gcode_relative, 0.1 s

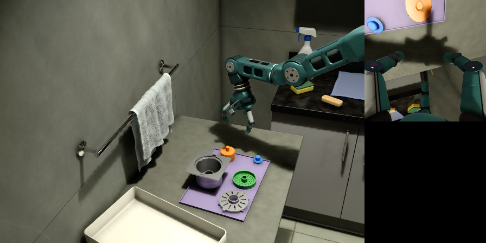R 568 -110 124, 16 -15 -98, 83 -51 22, 93, tips 0 -59 153, 46 26 153, -46 26 153. Camera -1 1139 1051, 47 -69 -56, -85 -52 -7

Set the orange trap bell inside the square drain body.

G91 G1 X2.5 Y5.7 Z2.6 A0.2 B-0.9 C-4.3 S80.7
M100 (thumb) 0.0 2.5 0.0
M100 (index) 3.2 2.4 0.0
M100 (middle) -3.2 2.4 0.0
